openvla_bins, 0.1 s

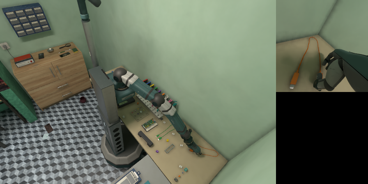R 476 502 1239, 9 61 79, 73 50 -47, 18, tips 17 24 106, 17 70 108, 6 44 74. Base. Camera 1249, 1 -69 -73

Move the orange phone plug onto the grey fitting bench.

125 122 128 133 145 129 47 128 128 128 128 128 128 128 128 128 128 128 128
